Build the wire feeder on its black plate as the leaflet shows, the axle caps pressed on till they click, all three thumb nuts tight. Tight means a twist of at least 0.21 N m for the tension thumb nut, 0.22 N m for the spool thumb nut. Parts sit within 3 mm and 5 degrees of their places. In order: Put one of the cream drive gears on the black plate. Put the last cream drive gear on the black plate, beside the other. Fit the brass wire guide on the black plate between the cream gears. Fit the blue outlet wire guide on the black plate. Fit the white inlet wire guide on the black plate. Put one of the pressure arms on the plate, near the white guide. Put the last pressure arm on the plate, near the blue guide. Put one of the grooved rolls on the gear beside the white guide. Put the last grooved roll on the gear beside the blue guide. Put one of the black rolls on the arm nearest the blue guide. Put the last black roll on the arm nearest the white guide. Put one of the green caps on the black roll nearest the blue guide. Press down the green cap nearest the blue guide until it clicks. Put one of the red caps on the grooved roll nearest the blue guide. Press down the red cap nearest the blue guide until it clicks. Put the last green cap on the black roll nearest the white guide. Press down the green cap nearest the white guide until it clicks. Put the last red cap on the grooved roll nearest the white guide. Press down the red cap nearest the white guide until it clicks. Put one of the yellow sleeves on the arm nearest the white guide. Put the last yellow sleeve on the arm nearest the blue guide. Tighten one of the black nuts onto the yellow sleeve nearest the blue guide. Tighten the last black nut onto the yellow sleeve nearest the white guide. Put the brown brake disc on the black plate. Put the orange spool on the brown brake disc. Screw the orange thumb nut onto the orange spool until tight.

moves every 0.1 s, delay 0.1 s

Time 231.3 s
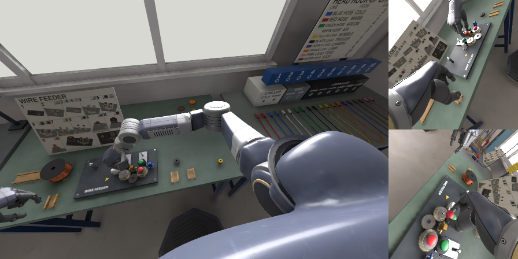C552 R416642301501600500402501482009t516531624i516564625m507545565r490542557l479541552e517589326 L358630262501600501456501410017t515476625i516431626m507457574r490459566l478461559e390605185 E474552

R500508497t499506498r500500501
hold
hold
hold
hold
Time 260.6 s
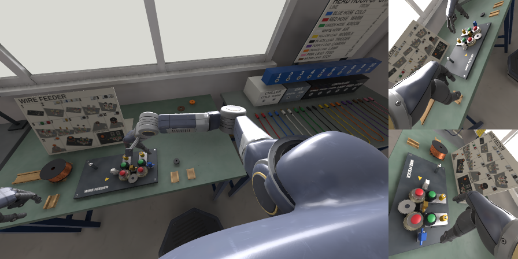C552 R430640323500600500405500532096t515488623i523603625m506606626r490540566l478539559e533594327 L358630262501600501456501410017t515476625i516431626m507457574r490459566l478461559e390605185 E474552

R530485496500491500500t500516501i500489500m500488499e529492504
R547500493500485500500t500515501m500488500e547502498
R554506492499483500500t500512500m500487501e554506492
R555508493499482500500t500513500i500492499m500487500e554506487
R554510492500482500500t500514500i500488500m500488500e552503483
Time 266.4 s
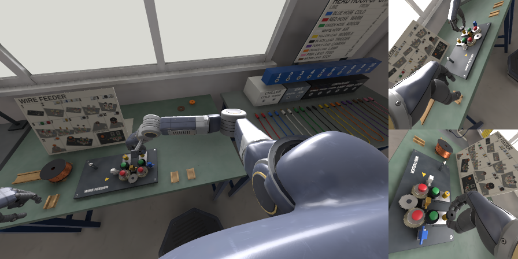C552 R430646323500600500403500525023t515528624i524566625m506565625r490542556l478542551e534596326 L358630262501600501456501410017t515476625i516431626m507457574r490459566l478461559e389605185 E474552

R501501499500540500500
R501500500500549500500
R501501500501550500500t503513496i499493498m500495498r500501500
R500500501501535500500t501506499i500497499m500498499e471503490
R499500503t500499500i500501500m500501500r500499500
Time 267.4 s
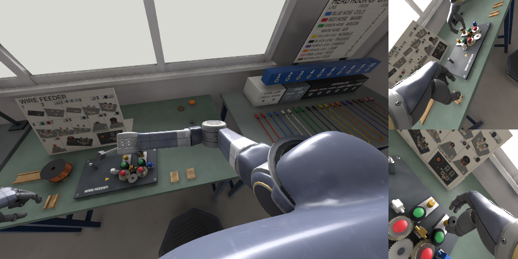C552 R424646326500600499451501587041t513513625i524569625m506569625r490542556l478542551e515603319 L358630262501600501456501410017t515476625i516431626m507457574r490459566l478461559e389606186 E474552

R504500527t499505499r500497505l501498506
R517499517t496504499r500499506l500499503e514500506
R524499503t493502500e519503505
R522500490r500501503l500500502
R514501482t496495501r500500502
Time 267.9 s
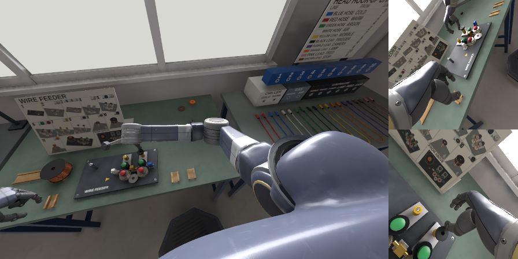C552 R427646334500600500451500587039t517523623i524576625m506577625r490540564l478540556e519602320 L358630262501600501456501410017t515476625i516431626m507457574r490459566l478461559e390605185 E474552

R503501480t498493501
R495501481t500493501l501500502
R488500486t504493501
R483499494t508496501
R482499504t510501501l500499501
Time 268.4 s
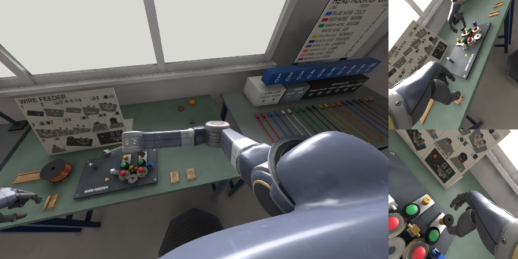C552 R429647327501600500451500587047t507515624i524576625m506577625r490540566l479540559e518604318 L358630262501600501456502410017t515476625i516431626m507457574r490459566l478461559e389606185 E474552

R484499513t510507501
R494499520t507511500e496492504
R505499524t502513500
R516499516t498511499
R524499502t495506500
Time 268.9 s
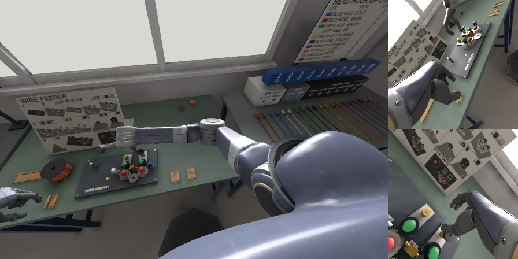C552 R423647334500600500451500587047t524515625i524576625m506577625r490540566l479539560e515601320 L358631262501600501456502410017t515476625i516431626m507457574r490459566l478461559e390605185 E474552

R522500490t493500500
R515501483t492494501
R504501479t494489501
R495501480t499486501
R487501485t503487501
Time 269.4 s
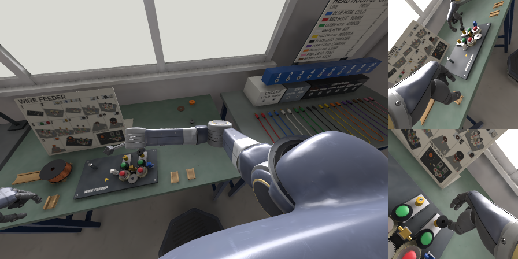C552 R430646330500600501451500587036t510526623i524576625m506577625r490540566l479539560e521604319 L358630261501600501456501410017t515476625i516431626m507457574r490459566l478461559e389606185 E474552

R482500492t508490501e481493498
R482499503t511497501e483491500
R484499512t511504501e487492500
R493499520t508510501
R505499524t503513501
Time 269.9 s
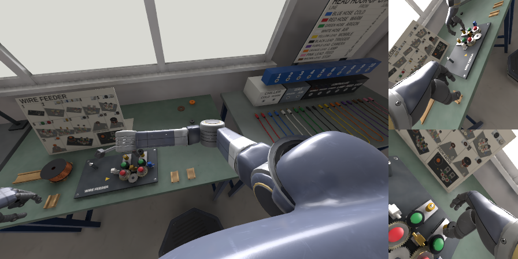C552 R422647329501600500450500587057t516504624i524576625m506577625r490540566l479539560e514602319 L358630262501600501456502410017t515476625i516431626m507457574r490459566l478461559e390606186 E474552

R516499516t498513500
R524500503t496509500
R522501491t493502500
R516501483t491494501
R506502479t490488501
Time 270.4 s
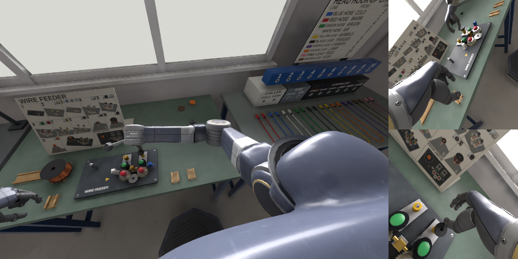C552 R429646334500600501451499587032t522530623i524576625m506577625r490540566l479539560e521604319 L358630262501600501456501410017t515476625i516431626m507457574r490459566l478461559e390606185 E474552

R496502478t495483502e491499498
R487501483t500484501
R481500492t506487501
R481499503t510495501
R484499512t511503501
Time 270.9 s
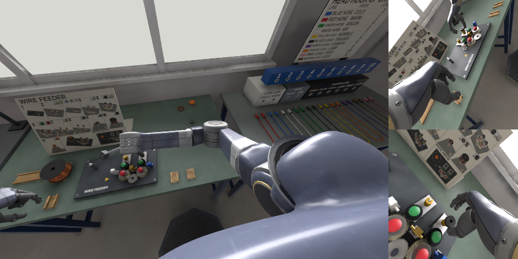C552 R426647327501600500451500587054t506508624i524576625m506577625r490540566l479539560e516604318 L358630262501600501456502410017t515476625i516431626m507457574r490459566l478461559e389606185 E474552

R493499521t508509501
R503499526t504513500
R507499521t498515500
Rt496512500
R503499502t495505500
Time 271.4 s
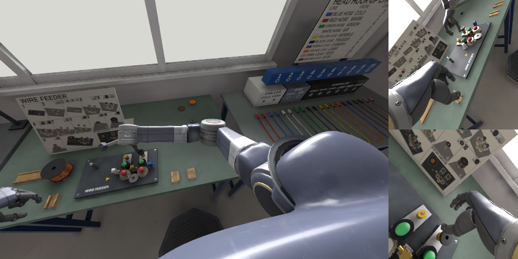C552 R423647336501600500451500587048t521514624i524576625m506577625r490540566l479539560e516602319 L358631262501600501456501410017t515476625i516431626m507457574r490459566l478461559e390606185 E474552

Rt496500500
Rt496498500
hold
hold
R501499499
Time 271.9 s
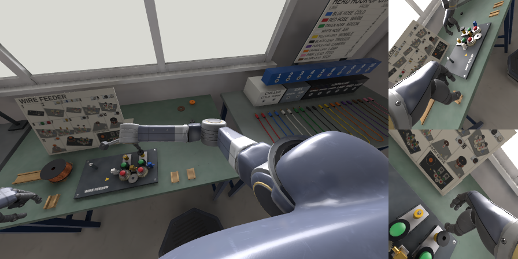C552 R423647336500600500451500587044t515517624i524576625m506577625r490540566l479539560e516602319 L358630262501600501456502410017t515476625i516431626m507457574r490459566l478461559e390606185 E474552

hold
hold
R512499496
R522499491e517505503
R520500486t499497500
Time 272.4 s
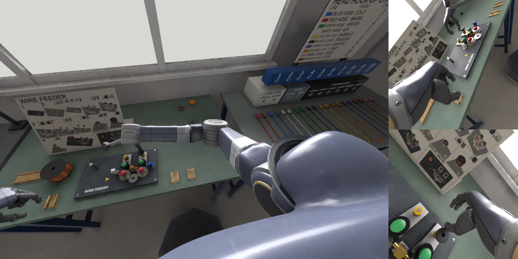C552 R426647335500600501451499587040t516522624i524576625m506577625r490540566l479539560e518603319 L358631262501600501456502410017t515476625i516431626m507457574r490459566l478461559e390606185 E474552

R513500482t499493500
R503501479499500500500t501490501
R494501481t503490501
R486500486t506492501
R481500495t508497500
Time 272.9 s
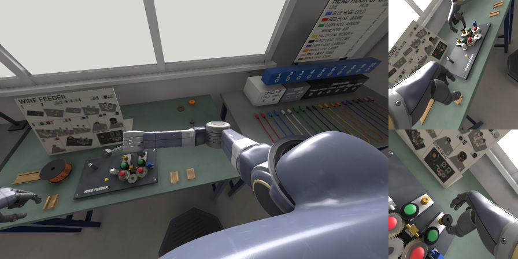C552 R429647328500600500451500587047t509515624i524576625m506577625r490540566l479539560e519605318 L358630261501600501456501410017t515476625i516431626m507457574r490459566l478461559e389606185 E474552

R482499506t508502500
R487499515t506506500
R498500520t502508500e498493505
R508499521t499508500
R518499512t496508500
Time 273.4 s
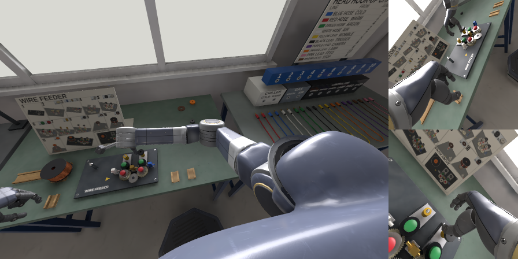C552 R422647333500600500451500587049t523513624i524576625m506577625r490540566l479539560e514602319 L358630262501600501456502410017t515476625i516431626m507457574r490459566l478461559e390605185 E474552

R524500499
R521501488t493499500
R513501481t492493501
R503502478t494488502
R494501478t498485502
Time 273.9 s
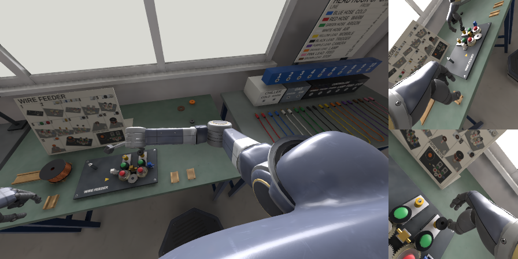C552 R430646331500600500452500587033t512529622i524576625m506577625r490540566l479539560e521604319 L358630261501600501456501410017t515476625i516431626m507457574r490459566l478461559e389605184 E474552

R493501477t503481502
R496500476499498500500t506478503
R502500478499491500500t510474503e505500501
R506501482499482501500t514471504e518500505
R506501493500470500500t516486501e528498509
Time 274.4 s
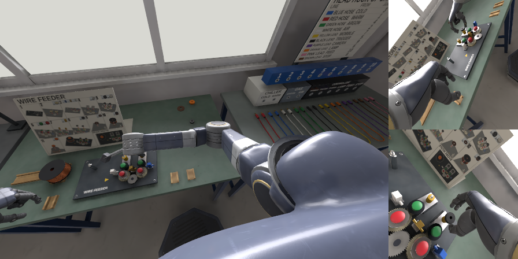C552 R429647323500600500443500582049t509513624i524576625m506577625r490540566l479539560e520605318 L358630261501600501456501410017t515476625i516431626m507457574r490459566l478461559e390605184 E474552

R504501499500458500500t505505500e531492512
R502500502500455501500t500511500
R502499502499457501500
R502499500499459500500t499505500
R501498499500460501500
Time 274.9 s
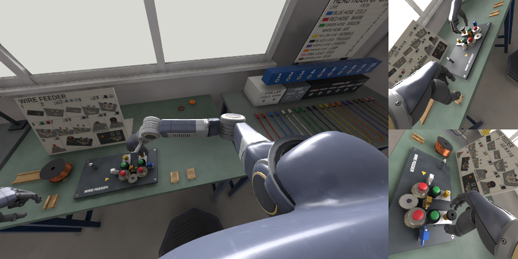C552 R430647323501600500404500527048t515514624i524576625m506577625r490540566l479539560e533600324 L358630262501600501456501410017t515476625i516431626m507457574r490459566l478461559e389605185 E474552

R500498499500461501500t500501500
R501498500499460500500
R501499500499460500500
R501499499500474501500
R501499498500491501500
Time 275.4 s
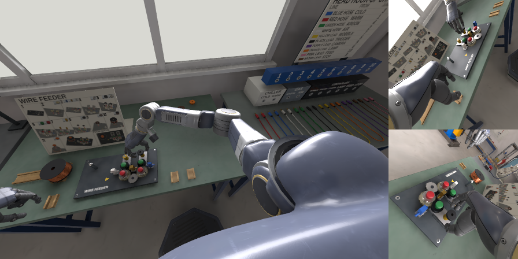C552 R430647323500600500414500449046t515516624i524576625m506577625r490540566l479539560e528596326 L358630262501600501456501410017t515476625i516431626m507457574r490459566l478461559e390605185 E474552

R502499499500498501500
hold
hold
hold
hold
R501500500
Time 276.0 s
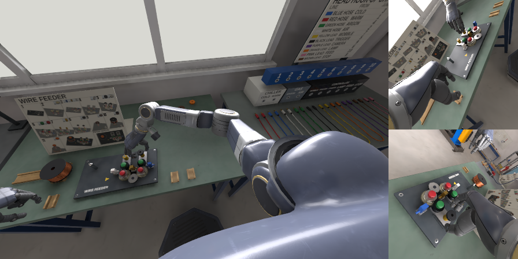C552 R430647323499600500416499446046t515516624i524576625m506577625r490540566l479539560e526596325 L358630262501600501456502410017t515476625i516431626m507457574r490459566l478461559e390605185 E474552

R502500500
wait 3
Rt500508500i500493500m500493500
Rt500512500i500489500m500489500
Rt500512500i500489500m500489500
Rt500511500i500489500m500488500
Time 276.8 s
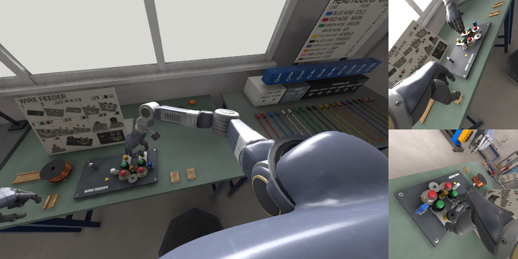C552 R430647323500600500416499446039t515520625i524573625m506573625r490540566l479539560e526596325 L358630262501600501456501410017t515476625i516431626m507457574r490459566l478461559e390605185 E474552

Rt500503499i500499500m500499500
Rt501512496i499496498m500496497r500501498l500501498
Rt502523492i498492497m500491495r500500497l501500497
Rt502525491i498489496m500489495l501501497
R501499499500506500500t502525491i498487496m499487495r500500497l501501497
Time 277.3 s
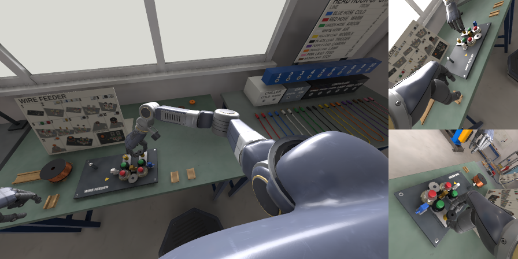C552 R430647323500600500416500446022t516529624i524566625m506566625r490540564l479539558e526596325 L358630262501600501456501410017t515476625i516431626m507457574r490459566l478461559e390605185 E474552

R501499499500518500500r500500497e512499502
R501499499500526500500l500500498
R501499500500529500500t505525491r500500497l500500498
R501499501500526500500
R501500500500499500500t510525491m500486495r500501497l500501498
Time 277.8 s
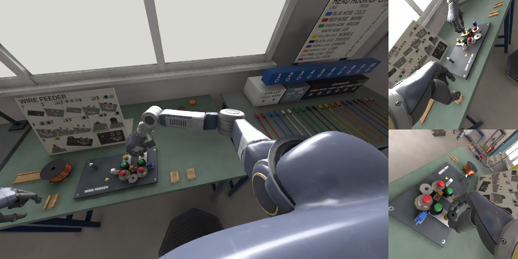C552 R430647323500600500403500477021t510529624i524563625m506566625r490540560l479540555e532597326 L358630262501600501456502410017t515476625i516431626m507457574r490459566l478461559e390606185 E474552

hold
hold
Rt509526491r500501499l500501498
hold
hold
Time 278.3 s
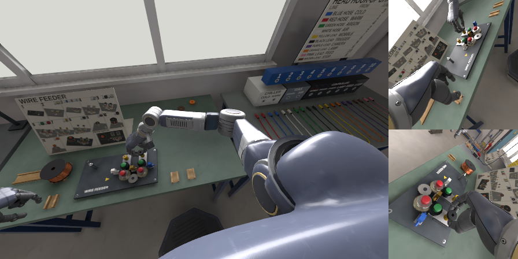C552 R430647323500600500403500476021t512529624i524563625m506566625r490541557l478541552e532596326 L358630262501600501456501410017t515476625i516431626m507457574r490459566l478461559e390605185 E474552

R501500499500507500500t510526491r499501499
R501500499500516500500
R501500499500522500500
R501500500500523500500t512526491r500501499
R502500500500523500500
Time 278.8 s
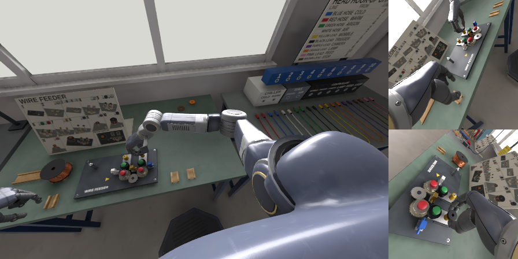C552 R430647323500600500400500500021t510529624i524563625m506566625r490542556l478542551e534597326 L358630262501600501456502410017t515476625i516431626m507457574r490459566l478461559e390606185 E474552

R502500500500523500500t514526490m499486494
R501499500500517500500e498502499
R501499501500508500500
Rt516526490
hold
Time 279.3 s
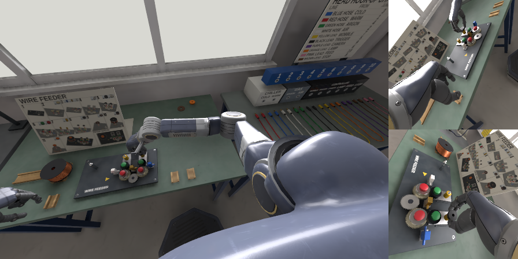C552 R430647323500600500404500527021t511529624i525563624m507567625r490543556l478542551e534599325 L358630262501600501456502410017t515476625i516431626m507457574r490459566l478461559e390605185 E474552

R502500502t507524491m499484493
hold
R503499503t497516494m499485494
R503498503t498507498i499497499m500493498
R503497503t500499500i500501500m500501500
Rt500498500i500502500m500502500
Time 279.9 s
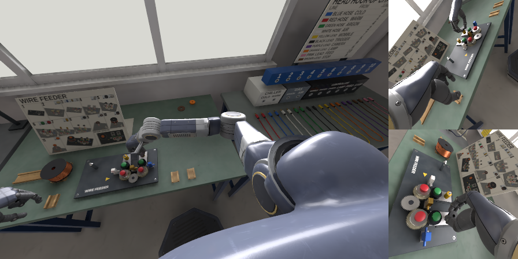C552 R430647322500600500404500527015t524534623i524561624m506566625r490543556l478542551e534599325 L358630262501600501456502410017t515476625i516431626m507457574r490459566l478461559e390605185 E474552

Rt500498500i500503500m500503500
Rt500497500i500503500m500503500
Rt496489501i500508500m500507500r500499502l500499501
Rt492487501i499509500m500505500r500498506l501498505
Rt491489501i499509501r500499505l500499504
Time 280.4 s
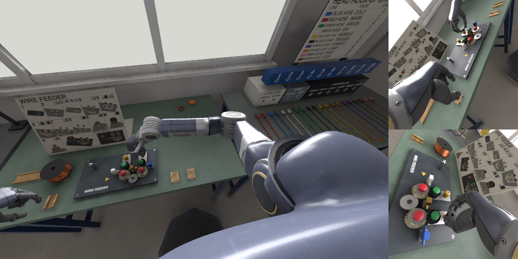C552 R430647323500600500404500528027t524528623i524568625m506572625r490543556l478542551e534599325 L358630262501600501456501410017t515476625i516431626m507457574r490459566l478461559e390605185 E474552

Rt494495501i500504501r500499503l501498504
Rt497499500r500500502l501499504
Rt499501500i500499500r500500502l501499504
Rr500500502
R502499499r500500502
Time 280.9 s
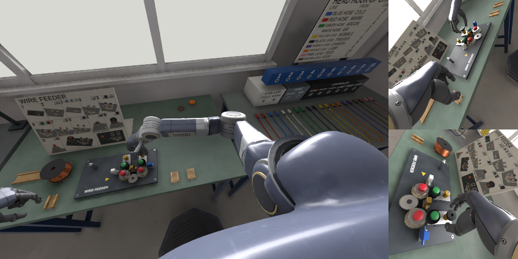C552 R430647323500600500404500528042t515519624i524576626m506575625r490541562l479539558e534599325 L358630262501600501456502410017t515476625i516431626m507457574r490459566l478461559e390605185 E474552

Rr500500502l500500501
R501499499r500500502
hold
R501499499r500499501
hold
R502495500
R504483502500501500500
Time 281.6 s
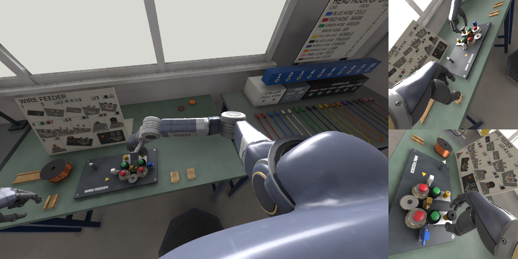C552 R430647323500600500404500528041t515519624i524575625m506575625r490540566l479539560e534599325 L358630262501600501456501410017t515476625i516431626m507457574r490459566l478461559e390605185 E474552

R509475507500503500500
R522481520500508500500
R533490531500512500500e529497502
R538496536500513500500e533498499
R539499537500514500500e532501496
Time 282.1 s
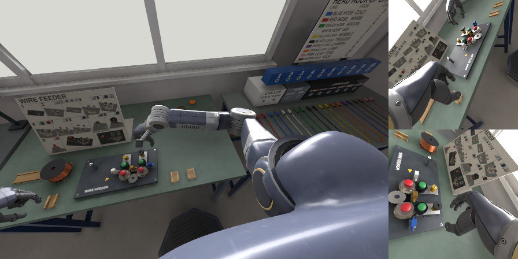C552 R441638333500600500409500541041t515519624i524575625m506575625r490540566l479539560e542596327 L358630262501600501456502410017t515476625i516431626m507457574r490459566l478461559e390605185 E474552

R538500537500514500500e530503494
R538500536500514500500e527502494
R538500536500514500500e525501493
R539500537500514500500e523500493
R539500537500514500500e520499493
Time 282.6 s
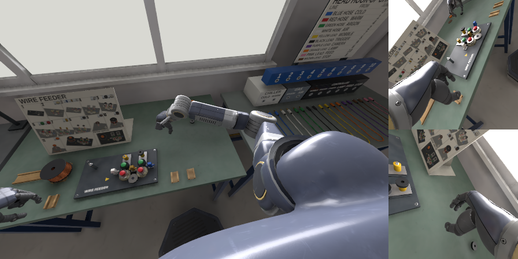C552 R460638352499600500421500562041t515519624i524575625m506575625r490540566l479539560e558597323 L358630262501600501456502410017t515476625i516431626m507457574r490459566l478461559e390605185 E474552

R538500537500514499500e517499494
R538500537500514499500e515498495
R538501536501514500500e514498495
R538502536501514500500
R536505534500513500500
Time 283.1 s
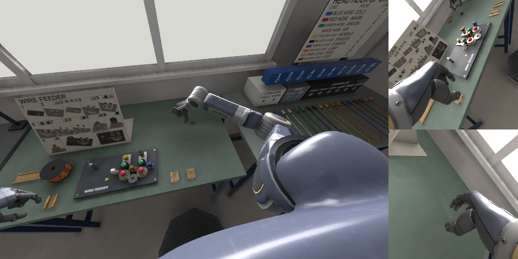C552 R483639374500600500443500582041t515519624i524575625m506575625r490540566l479539560e569596319 L358630262501600501456501410017t515476625i516431626m507457574r490459566l478461559e389605185 E474552

R528515527500511500500
R519522519501507500500
R510521509501503500500e499506497
R504515502
R501508499
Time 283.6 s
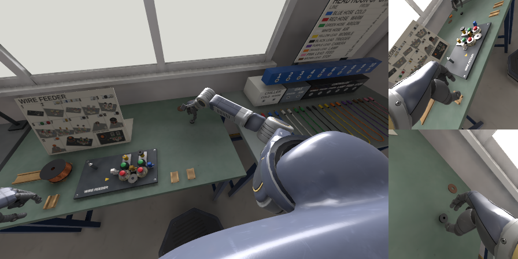C552 R494648386500600500455500589041t515519624i524575625m506575625r490540566l479539560e571599316 L358630262501600501456501410017t515476625i516431626m507457574r490459566l478461559e389605185 E474552

R501502499500501500500
hold
R500499499
R500502499
R500512499
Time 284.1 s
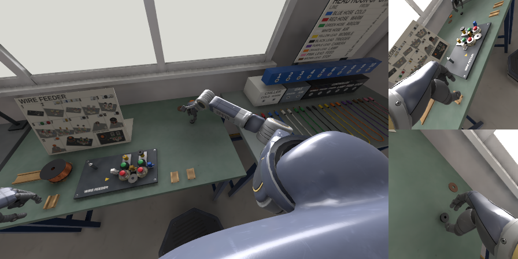C552 R494649386500600500456500590041t515519624i524575625m506575625r490540566l479539560e571600316 L358630262501600501456501410017t515476625i516431626m507457574r490459566l478461559e389605185 E474552

R500520499
R501520499
R501515500t500505500i500494500m500494500
R501509499t500511500i500488500m500488500
R501504499t500511500i500488500m500488500
